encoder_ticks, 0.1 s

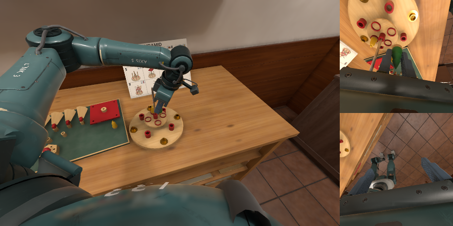R joints -15 142 42 84 -40 106 -151, 387 -286 535, 0 0 -100, 0 -100 0, 110. L joints 96 38 -101 102 -92 102 -21, 441 219 193, -7 35 -94, -99 -11 3, 22. Torso joints 450. Base. Head 23 46. Camera 104 31 559, 64 27 -72, 39 -92 0
1872,3661,2529,3003,1588,3259,326,110,3139,2482,903,3213,997,3209,1812,22,450,0,0,2048,2308,2570

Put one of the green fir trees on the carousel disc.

1872,3664,2531,2997,1590,3263,325,110,3095,2420,897,3037,1005,3165,1855,17,447,0,0,2048,2306,2569
